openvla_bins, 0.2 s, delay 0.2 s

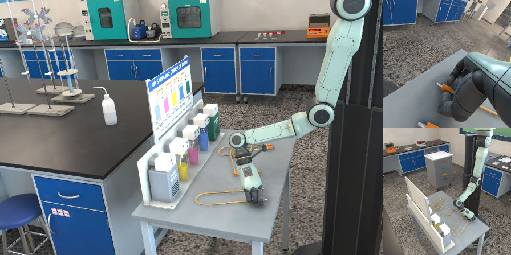R 280 303 1510, 29 88 38, -1 40 -92, 11, tips 22 35 128, 24 77 130, 8 53 89, -13 49 79. Base. Camera 895, -9 -92 -39

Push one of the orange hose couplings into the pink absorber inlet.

128 128 128 128 128 128 14 128 126 129 128 128 129 128 129 129 128 128 129 128 128 128
